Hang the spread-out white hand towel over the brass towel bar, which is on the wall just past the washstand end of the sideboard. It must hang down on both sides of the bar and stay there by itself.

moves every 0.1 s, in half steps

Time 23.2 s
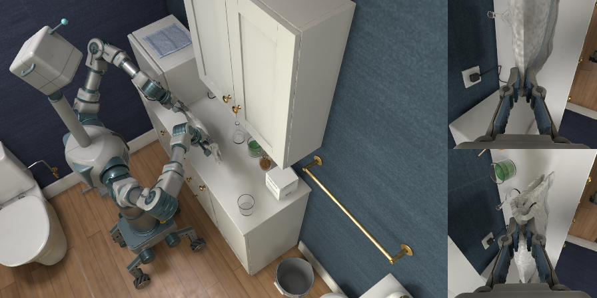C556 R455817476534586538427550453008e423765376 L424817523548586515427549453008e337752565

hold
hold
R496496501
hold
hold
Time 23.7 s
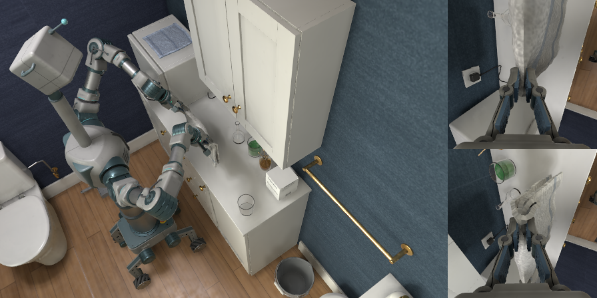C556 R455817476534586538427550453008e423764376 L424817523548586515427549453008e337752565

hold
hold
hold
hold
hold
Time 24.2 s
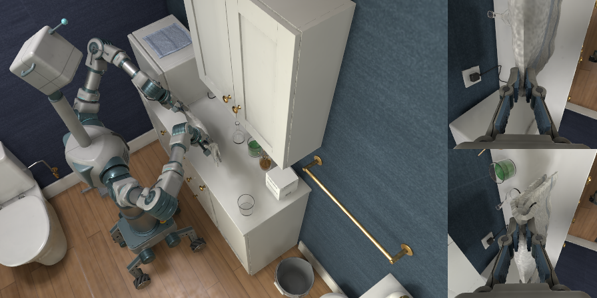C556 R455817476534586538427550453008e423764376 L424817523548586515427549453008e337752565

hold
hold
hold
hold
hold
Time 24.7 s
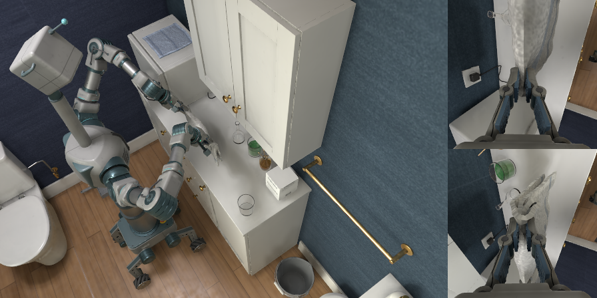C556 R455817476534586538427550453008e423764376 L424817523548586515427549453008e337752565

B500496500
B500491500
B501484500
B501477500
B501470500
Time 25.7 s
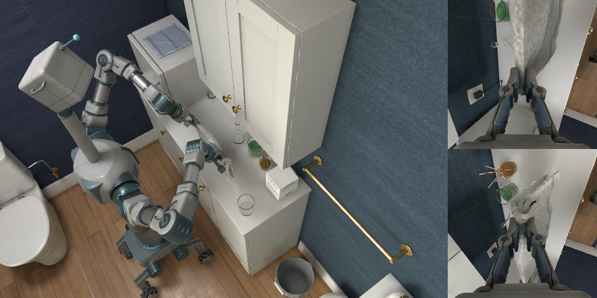C556 R471817453534586538427550453008e440765352 L440817500549586516427550453008e354751540

B502441500
B502436500
B503433500
B503430500
B503428500
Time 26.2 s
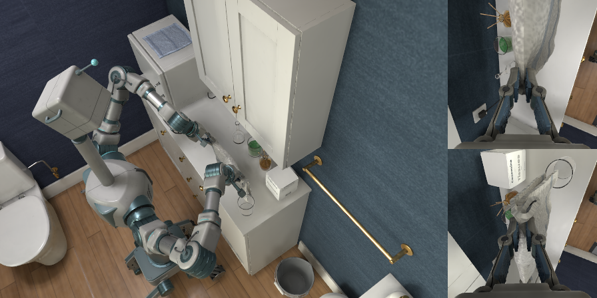C556 R491817425534586538427550452008e460765324 L460817472549586515427550453008e374751513

B503427501
B503426501
L497496499 B502426500
B502427500
B503428500
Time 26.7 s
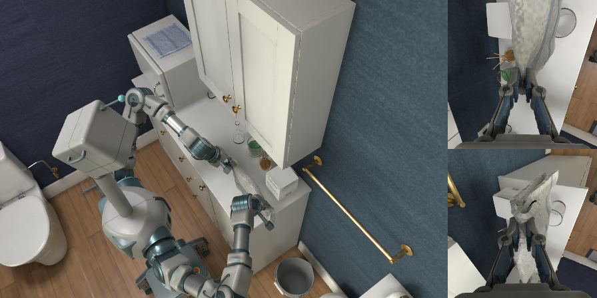C556 R514817392534586538427550452008e483765292 L483817440548586516427550452008e396751481

B503429500
B503431500
B502434500
B502437501
B502441501
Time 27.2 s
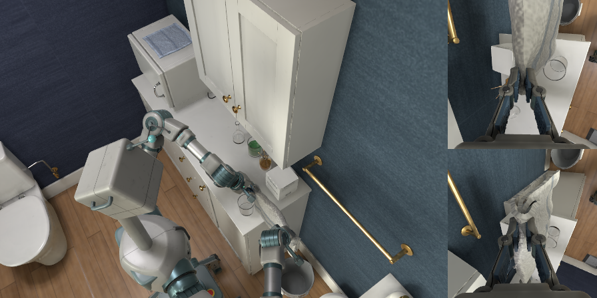C556 R536817362533586539427550452008e504764262 L505817409548586516427550452008e417752451

B503445500
B502450500
B502456500
B501461500
B501467500
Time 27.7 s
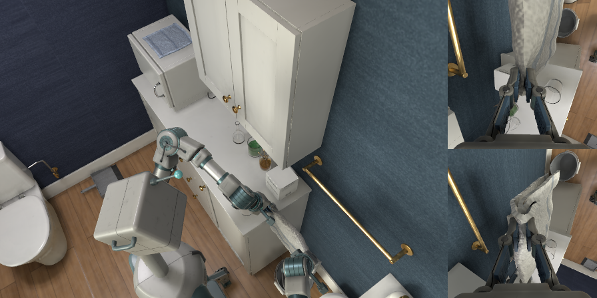C556 R551817341533586539427550452008e519764242 L520817389548586516427550452008e432752431

B501473500
B501479500
B501486500
B500493500
hold
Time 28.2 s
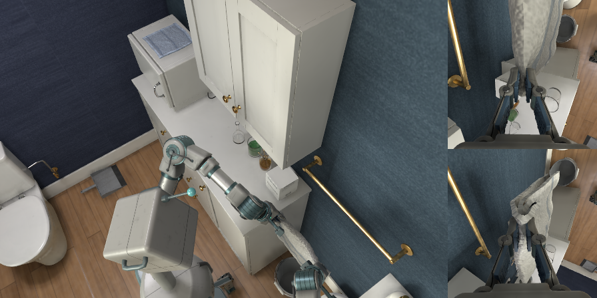C556 R557817333533586539427550452008e525764234 L526817381548586516427550452008e437752423

hold
hold
hold
hold
hold
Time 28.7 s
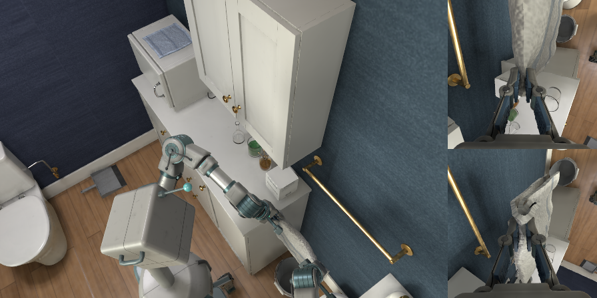C556 R556817334534586538428550452008e525764234 L525817382549586516427550452008e438752422

hold
hold
hold
hold
hold
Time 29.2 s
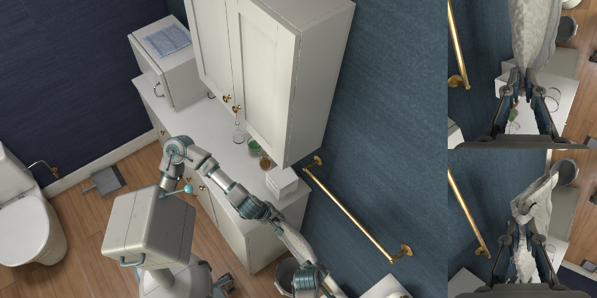C556 R557817333534586538427550452008e525764233 L525817381548586516427550452008e438752422

hold
hold
hold
R515472512506500492500 L515474512506500492500
R535448524511500484500 L534448527511500484500
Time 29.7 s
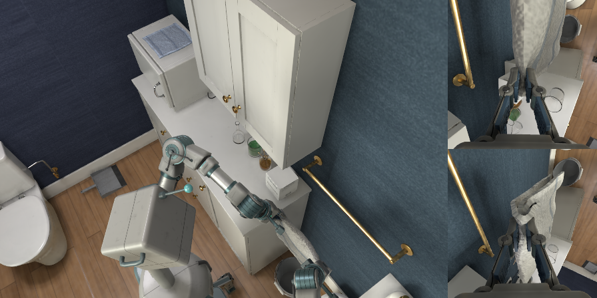C556 R559813335537584541429553454008e525764234 L528814382551584518429553454008e438751422

R547432533514500478500 L547432535514500478500
R550428536515500476500 L551428538515500476500
R555422539517502475500 L554424541516500473500
R558418540517502475500 L556420542516500473500e503490484
R558414542518500473500 L558416542518500473500e506490481
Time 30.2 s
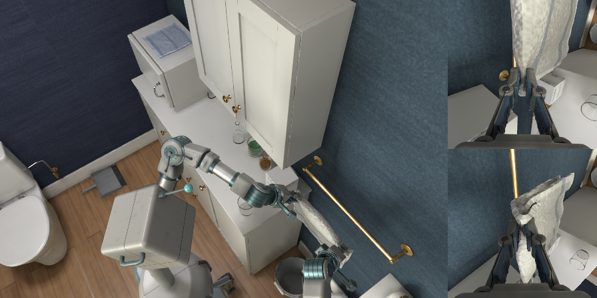C556 R575794345552568551442572462008e524759239 L543794393567568528442572462008e437749419

R558414542518500471500 L561416543518500471500e511494484
R563418542518500471500 L563418544518500471500
R568424545518500473500 L566424547516500473500
R574442551516500478500e523500551 L573444554515500476500
R580458556513502481500e533508561 L578462558513500481500
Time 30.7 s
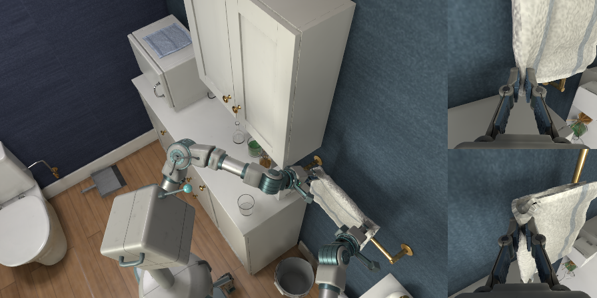C556 R593776357565548559459587473008e527756249 L562776405580548536460587473008e443750416

R582472557511502484500e542522564 L580474557511500484500
R582478555509500484500e548536562 L580480557509500484500
R578486550509500484500e546540563 L577488554509500484500
R570496546510500486500e537534561 L569496549508500487500
R549526532e527530544 L547528533507500489500
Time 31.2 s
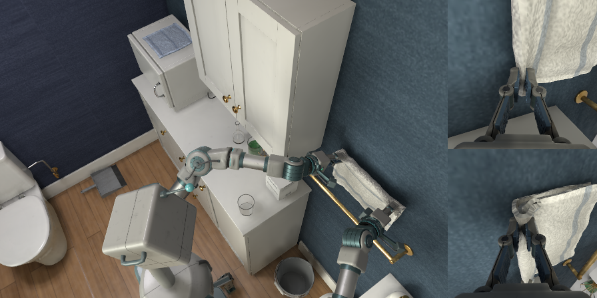C556 R615774371569536562469593480008e537763266 L584774419584537539469593480007e457759413

R525558517504500494500e522528520 L521560518
R506578504e520530502 L502580506
R495584497499502498500e520532496 L493584498500500500500
R491588497498502501500e521536495 L491588497
R492590496e523540494 L491590497499500503500
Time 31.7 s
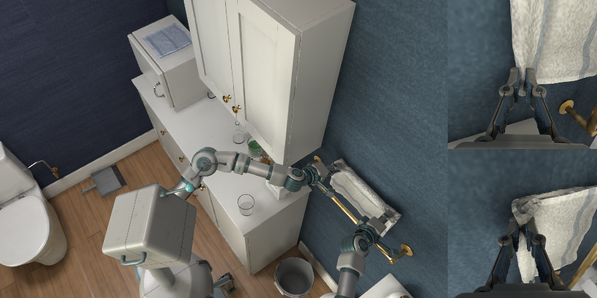C556 R616797372570536562470593480008e542770266 L585797420585535539470593480007e460765416

R490590495499500503500e523544492 L487590494
R482584489e516536490 L480586490499500503500
R463572479499500503500e509528478 L463572479497500503500
R447558467497500503500e505524465 L447558467497500503500
R439548463497500503500e504526461 L439548461497500503500
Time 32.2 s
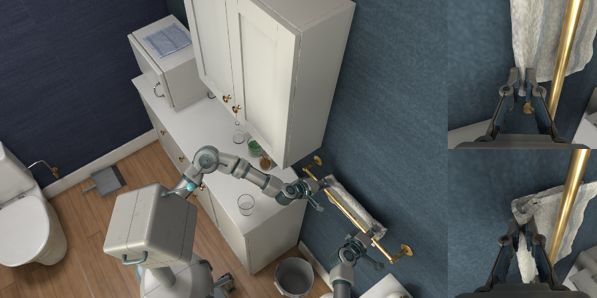C556 R608817367569539561467592479008e545779259 L577817414584539538467592478007e460770421

R442548465497500503500e502526463 L441548463497500505500
R450554470497500503500e505530471 L452554470
R458562476e506530481 L460560475499500503500
R474566485e507524496 L472566484
R485566492e509520508 L483568493
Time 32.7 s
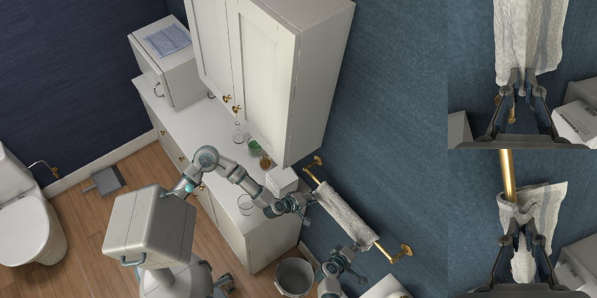C556 R598833360568541561465591477008e546786251 L566834407583541537465591477007e459773425

R494562500e513526513 L494564500
R501554504e514528516 L501556502
R501532504e509514514 L501532502
hold
R496496499498500501500 L496494501498500501500
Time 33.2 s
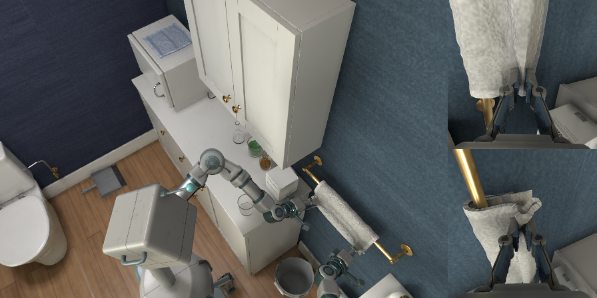C556 R598843360568541561465591477008e548790254 L567844408583541537465591477007e463780426

hold
L496496501
R498496501
hold
hold
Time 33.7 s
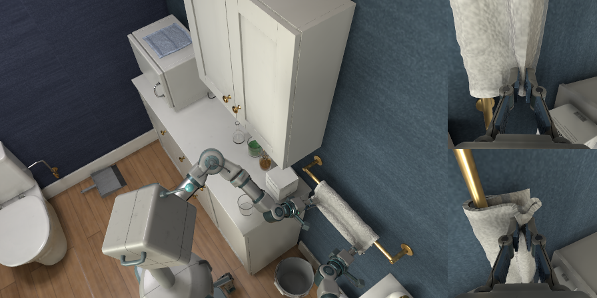C556 R598843360568542560465591476008e548790254 L567843408583542537465591477007e463780426

R498494501
hold
hold
hold
hold
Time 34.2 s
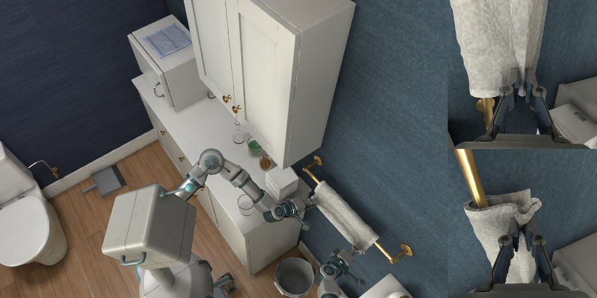C556 R598843360568542560465591476008e548789254 L567843408583542537465591477007e463780426

hold
hold
hold
hold
hold
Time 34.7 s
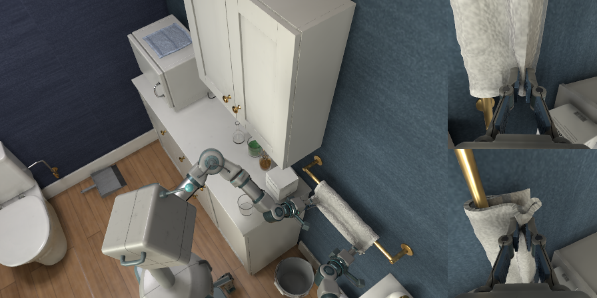C556 R598843360568542560465591476008e548789254 L567843408583542537465591477007e463780426

hold
hold
hold
hold
hold
